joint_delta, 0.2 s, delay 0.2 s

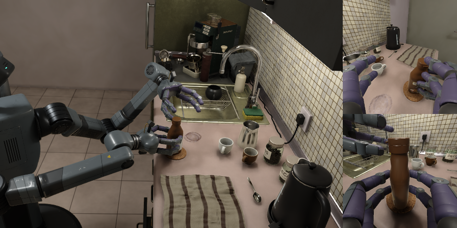R joints 87 -22 -84 62 -83 20 -103, 405 604 79, 3 97 -24, 100 -3 0, 37, tips 23 -28 175, 22 28 175, -22 29 175, -22 -28 175. L joints -24 43 91 105 -84 84 -123, 368 685 178, 97 -3 -26, -3 -100 0, 119, tips 22 69 176, 22 -69 176, -22 -69 176, -22 69 176. Torso joints 398. Camera 1255 -72 853, -68 52 -52, 58 82 7

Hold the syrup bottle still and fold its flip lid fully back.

R492497495495501505493485t499522492i500468486m500467487r500532487 L501521486491494487512501t500500500i500499500m500500500r500501500
